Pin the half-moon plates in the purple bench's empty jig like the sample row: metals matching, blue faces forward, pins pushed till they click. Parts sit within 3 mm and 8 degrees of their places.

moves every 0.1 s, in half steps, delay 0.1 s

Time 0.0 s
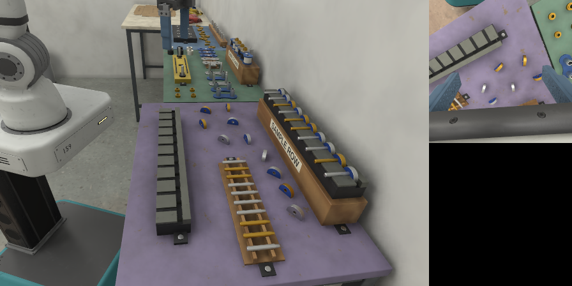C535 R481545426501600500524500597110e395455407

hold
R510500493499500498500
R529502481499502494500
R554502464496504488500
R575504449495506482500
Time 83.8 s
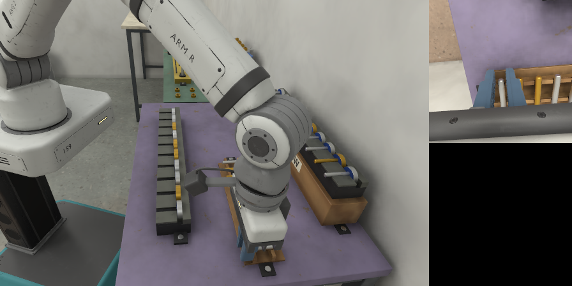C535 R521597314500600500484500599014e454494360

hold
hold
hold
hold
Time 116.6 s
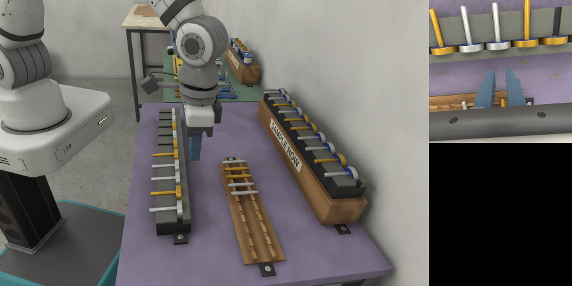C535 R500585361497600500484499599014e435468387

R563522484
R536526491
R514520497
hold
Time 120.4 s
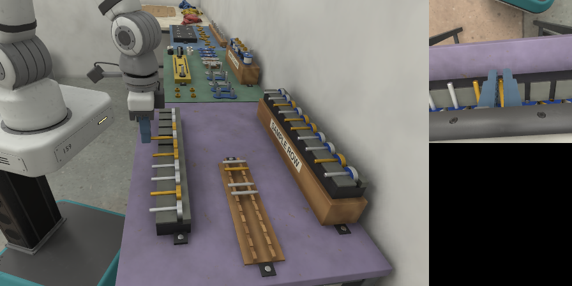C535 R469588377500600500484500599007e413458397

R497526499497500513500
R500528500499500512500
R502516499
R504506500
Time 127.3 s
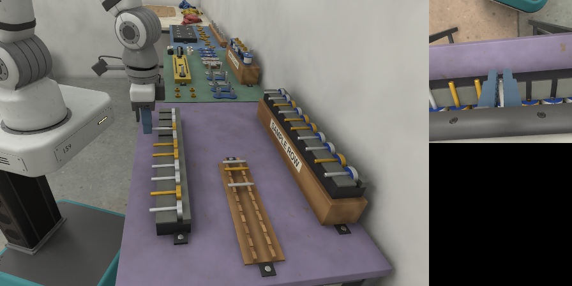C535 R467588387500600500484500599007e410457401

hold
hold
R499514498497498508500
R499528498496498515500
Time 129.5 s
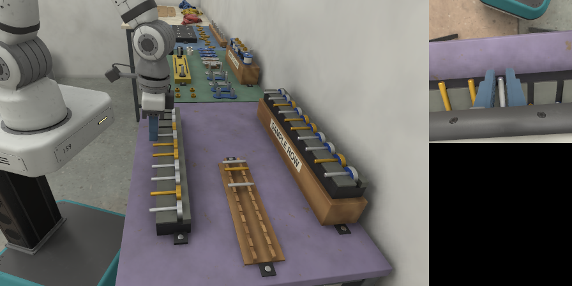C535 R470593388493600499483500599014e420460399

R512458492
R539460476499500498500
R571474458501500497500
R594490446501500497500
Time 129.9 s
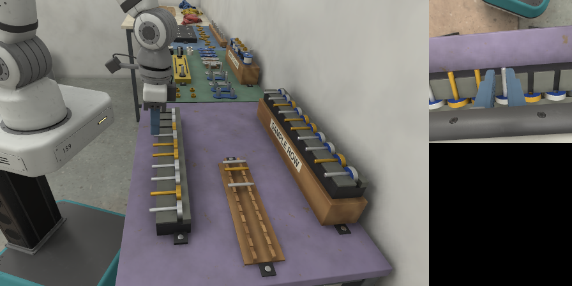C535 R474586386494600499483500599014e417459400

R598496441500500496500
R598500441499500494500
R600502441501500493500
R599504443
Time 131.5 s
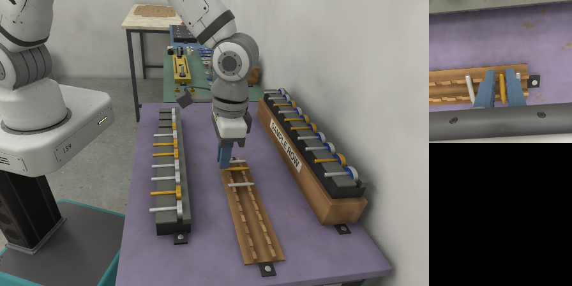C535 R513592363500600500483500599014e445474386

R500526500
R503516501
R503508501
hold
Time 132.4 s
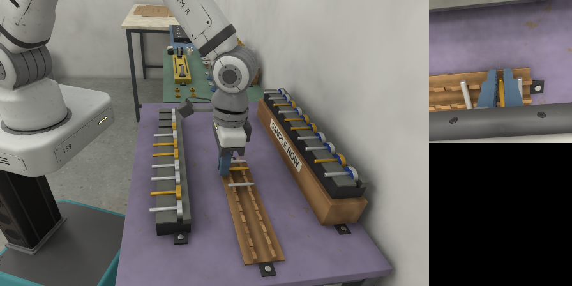C535 R514597364500600500484500599008e448477386

hold
hold
R498478501
R492458506
R469448522
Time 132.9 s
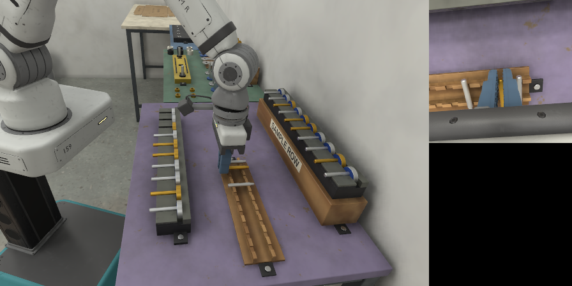C535 R514594364500600500484500599007e447476386

R442454540
R422470555
R413488562
R410500566
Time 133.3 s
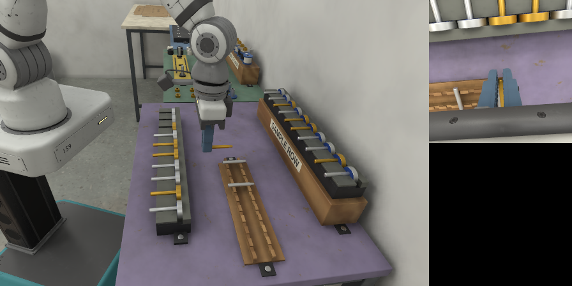C535 R502587372500600500484500599007e436468391

R410500566
R407498565
R409498564
R411500563
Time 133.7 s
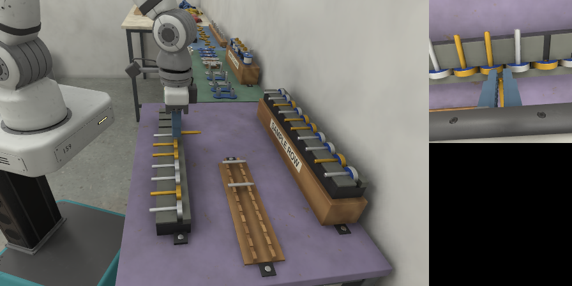C535 R483587385500600500484500599007e423461398

R416500560
R432504548
R454506532
R477506516
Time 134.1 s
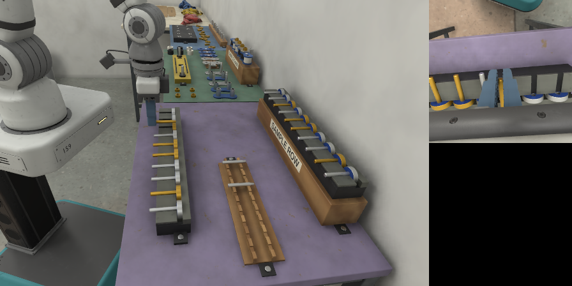C535 R468587396500600500484500599007e410457403

R492502506
hold
hold
R498514501499500507500
R498526501497498513500
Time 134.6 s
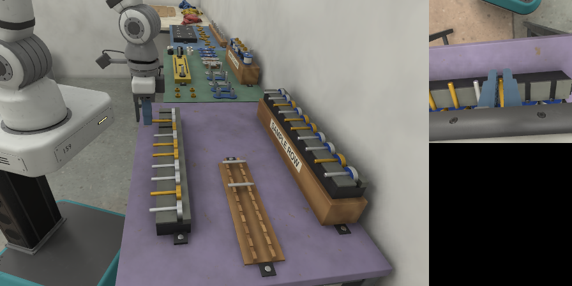C535 R466588397500600500484500599007e408457404

R500528500499498512500
R500516500500500504500
R503506501
R510502502
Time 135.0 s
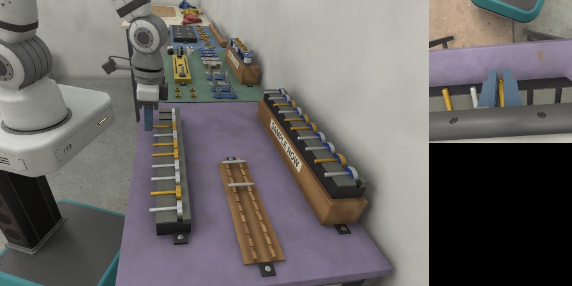C535 R466592397493600499484500599007e415458403

R517502503
R517500503
R520500504
R520500504
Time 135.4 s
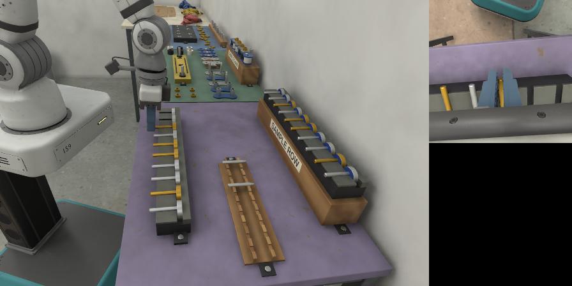C535 R467593397493600499484500599007e418459403

hold
R514500502
hold
hold
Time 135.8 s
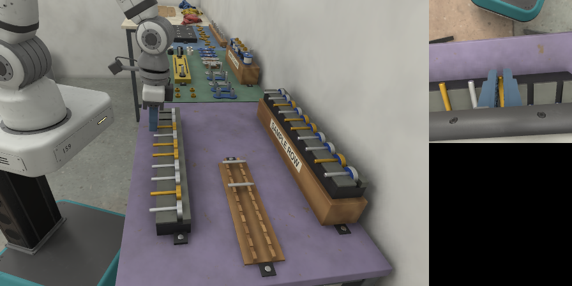C535 R468593398492600499484500599007e419459403

hold
R505500502
R500500500501500497510
R500500500499500498507
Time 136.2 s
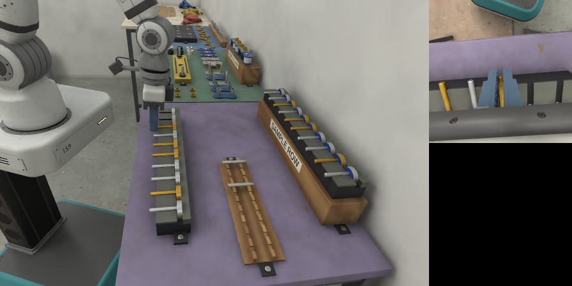C535 R469593398492600499484500599007e419459403

hold
hold
R497500499501500497500
R487500497503500492500
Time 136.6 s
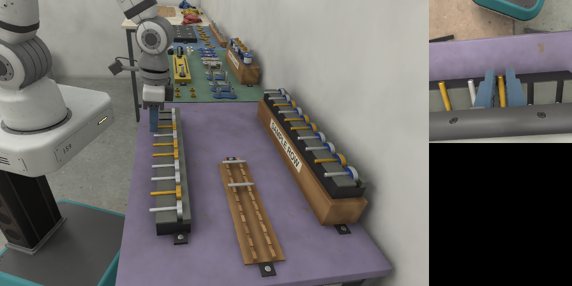C535 R469593398493600499484500599014e418459403

R479500497502500486500
R479500497501500488500
hold
R497502499
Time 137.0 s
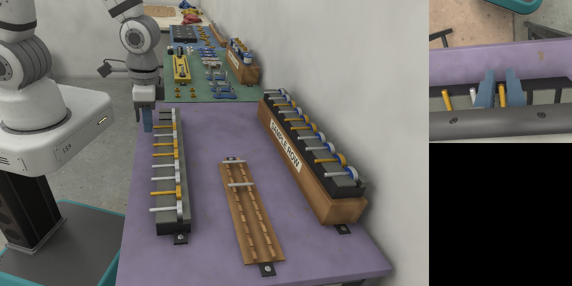C535 R465593397500600500484500599014e413458403

hold
R498500501500500500486
hold
hold
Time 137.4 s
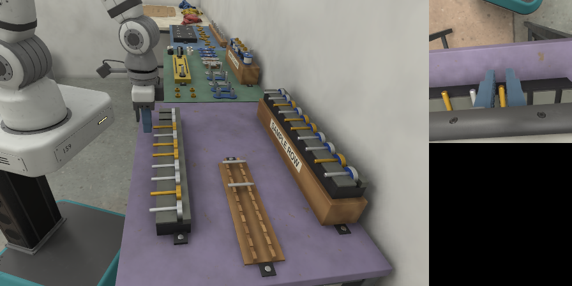C535 R465593397500600500484500599009e413458403

hold
R502500499
R504500500
R507500501
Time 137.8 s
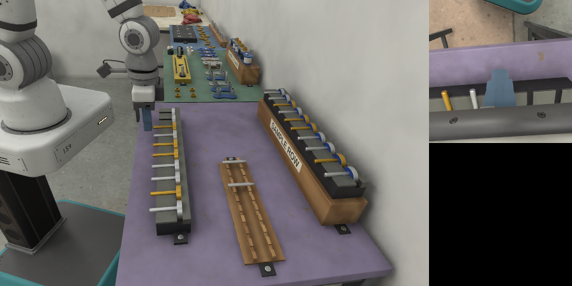C535 R465593397500600500484500599000e413458403

R512500501
R514500502
R519498502
R519498502
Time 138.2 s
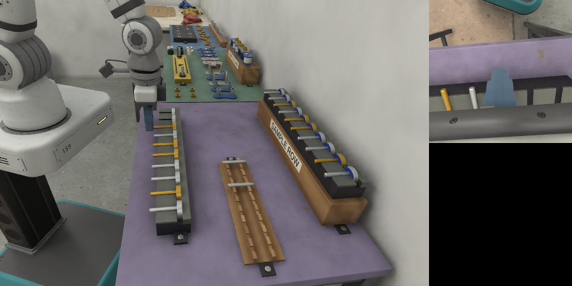C535 R466593397499600500484500599000e414458403

hold
R514500502
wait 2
R507498501
R499494498500500496514
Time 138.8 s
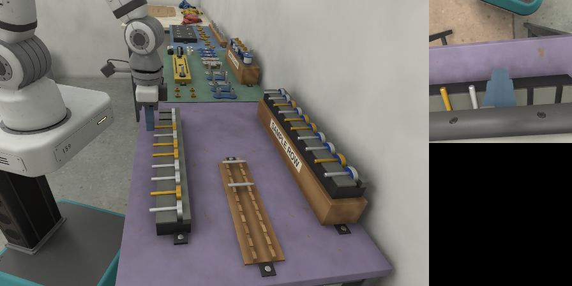C535 R467593397498600500484500599000e415458403

R499478498
R505462493
R528460470
R553470446
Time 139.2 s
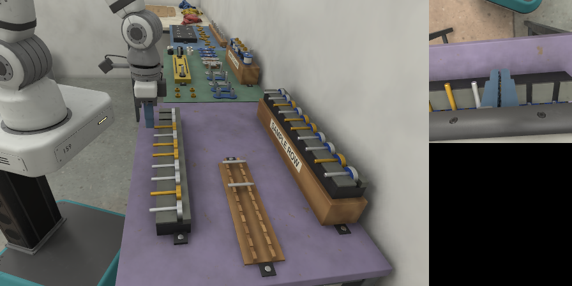C535 R467589397500600500484500599006e410457403

R572486430
R577494425
R577500425500502500500
R578500423
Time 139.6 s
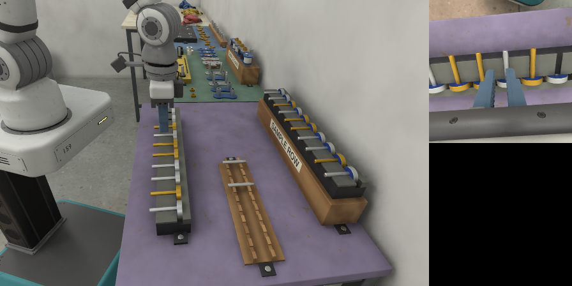C535 R480585385500600500484500599014e417459399

R578500425
R578500423
R576500424
R576502424
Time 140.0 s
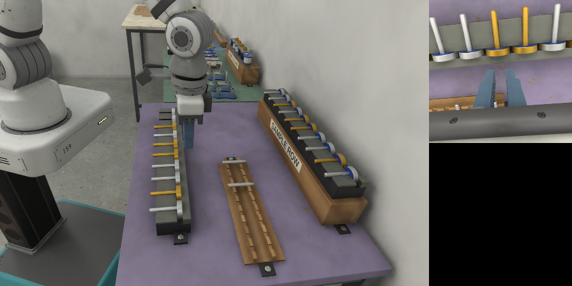C535 R495585369500600500485500599014e430465392

R575506426
R570512431499502498500
R553522449
R530528471
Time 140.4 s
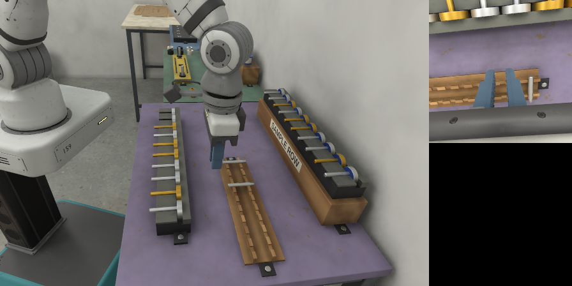C535 R510586355500600500485500599014e441473383

R511520490
hold
R500500500500500500500
hold
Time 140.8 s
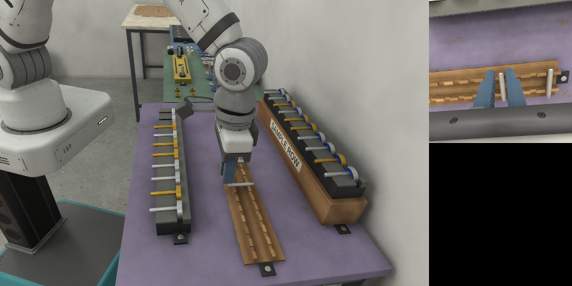C535 R515590351500600500486500599014e446476381

hold
R500510500500498500500
R501522502
R503530501500498500500
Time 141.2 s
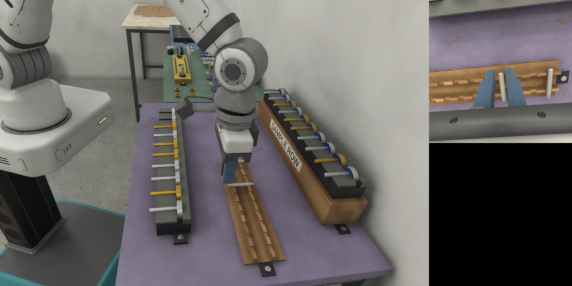C535 R515591351500600500485500599014e446477380

R502530499
R502520499
R503512501
hold
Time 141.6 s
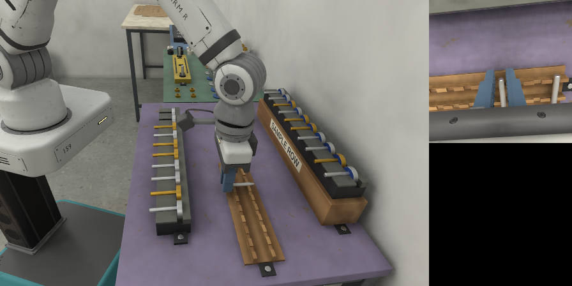C535 R515596351500600500484500599014e449479379

hold
R500498500500500500486
hold
R500500500
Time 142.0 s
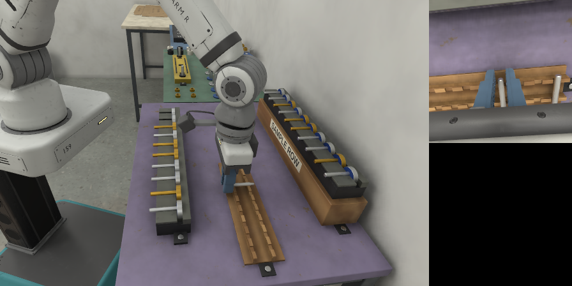C535 R516597351500600500484500599009e449480379

hold
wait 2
R496476502
R491454509
R470444533
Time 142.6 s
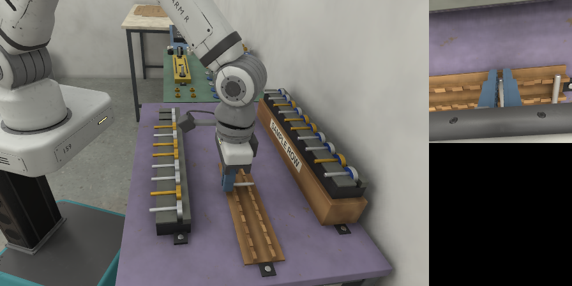C535 R515596351500600500484500599007e449479380

R446456561
R431474580
R423490586
R421500587
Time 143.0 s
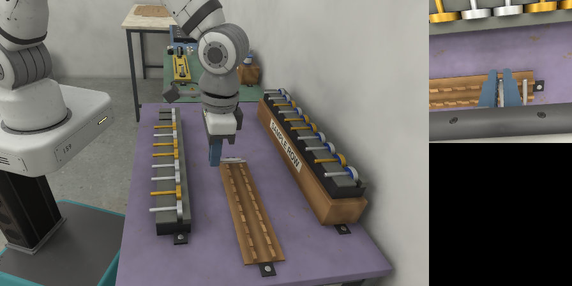C535 R506587361501600500484500599007e438470387

R422500589
R422498589
R422498589
R419498588
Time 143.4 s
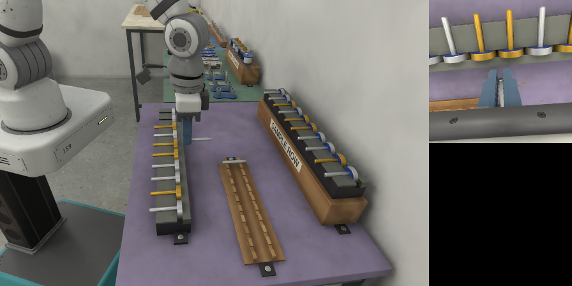C535 R490587379501600500484500599007e426463396

R419500588
R421500587
R426500584501498502500
R440502568
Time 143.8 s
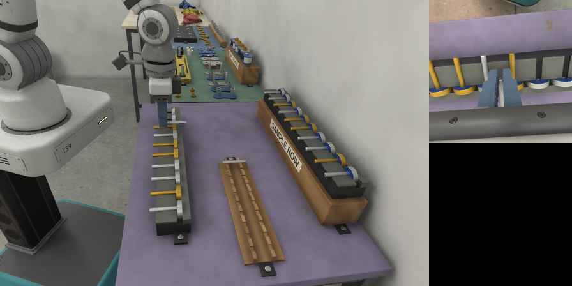C535 R474587396501600500484500599007e413458403

R457506548
R479506524
hold
hold
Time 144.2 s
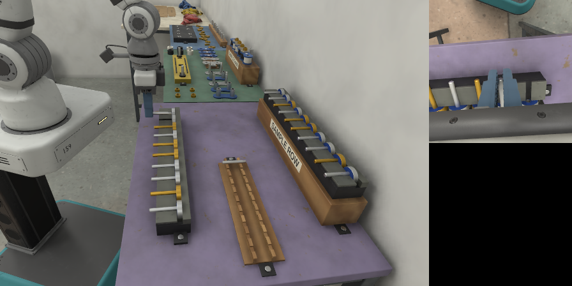C535 R464588407500600500483500599007e406456406

hold
hold
R500514500499500507500
R500528500497500513500
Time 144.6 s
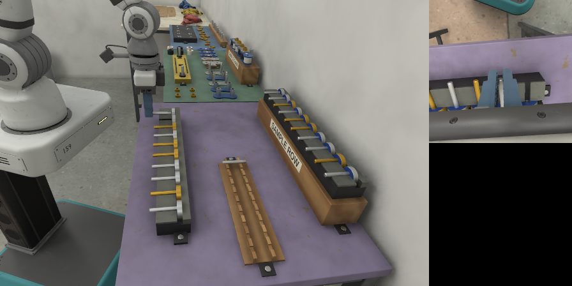C535 R464588407500600500484500599007e407456406

R500528500497500513500
R502516499
R504504500
R510502502
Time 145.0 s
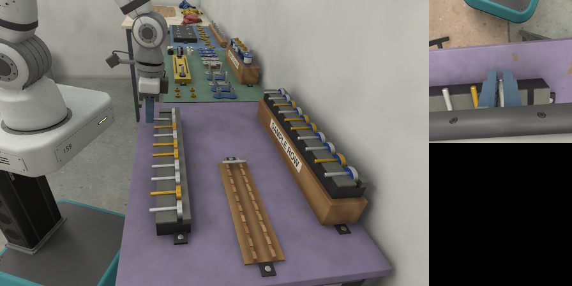C535 R464592407493600499484500599007e414458406

R515502504
R517500503
R519500502
R521500503
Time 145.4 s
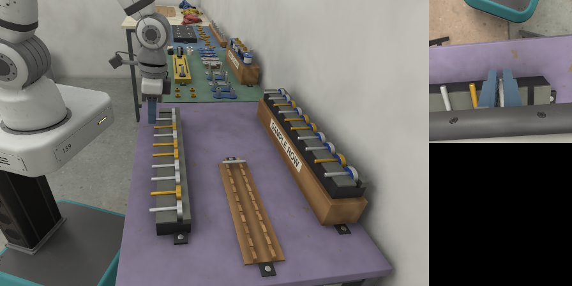C535 R466593407492600499484500599007e417459407

hold
hold
hold
R507500501
R502500499500500496510
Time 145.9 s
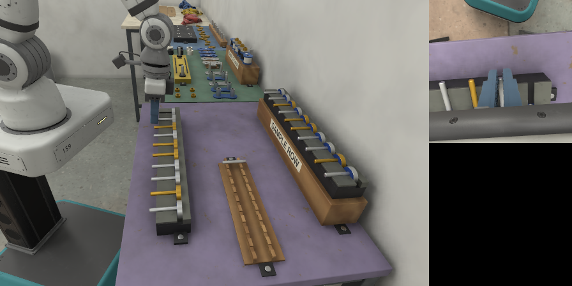C535 R467593407492600499484500599007e418459407

R500500500501500497507
hold
hold
R500496500
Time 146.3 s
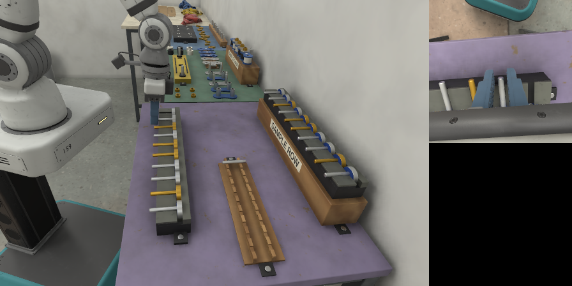C535 R467593407493600499484500599014e417459407

R504478498
R510460493
R535458471501500497500
R561472447500500496500
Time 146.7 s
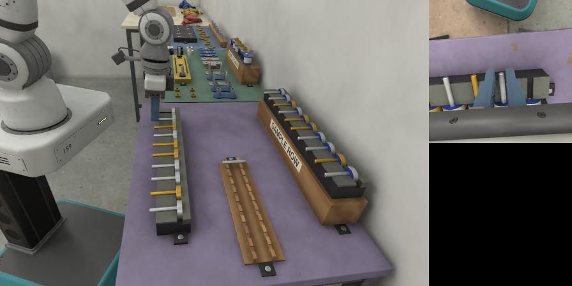C535 R468589407493600499484500599014e414458406

R579488431
R582496427501500497500
R584500426500500496500
R586500425500500496500
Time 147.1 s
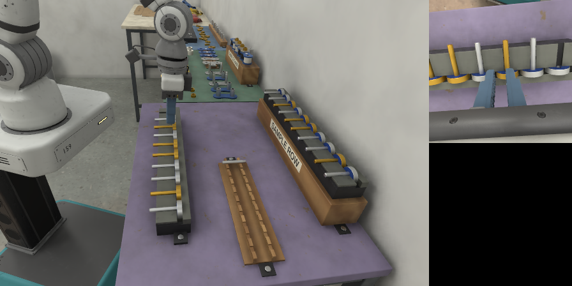C535 R482585395495600500484499599014e421460402

R586500427500500496500
R586500427500500496500
R583506429499500494500
R576512433
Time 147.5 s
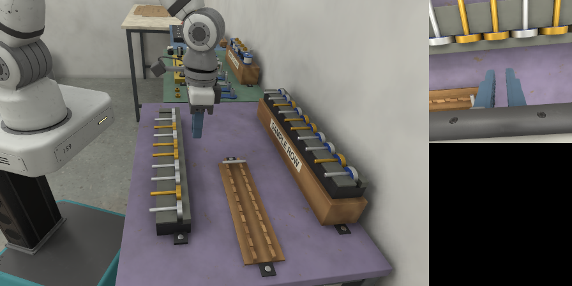C535 R500585380498600500484499599014e433465396

R556522451500500496500
R535528471
R514520488
hold
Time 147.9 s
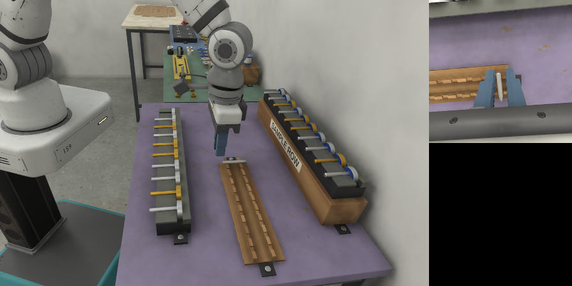C535 R512589370500600501484499599014e442472390

hold
hold
hold
R501512502
